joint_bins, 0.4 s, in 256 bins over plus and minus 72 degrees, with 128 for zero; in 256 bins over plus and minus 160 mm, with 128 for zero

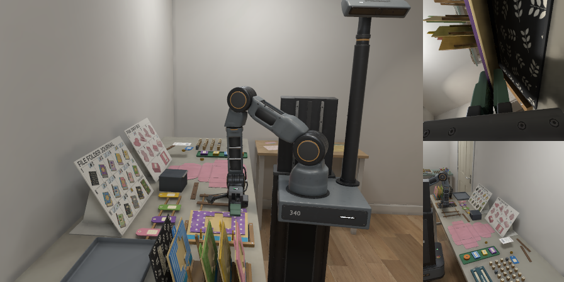R joints 104 52 131 70 69 -94, 164 -258 50, 93 10 -35, -34 -5 -94, 6. Torso joints 576. Base. Camera 1277 -139 581, -96 -18 -22, -19 98 1

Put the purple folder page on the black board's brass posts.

128 128 128 128 128 128 168 128 128 128 128
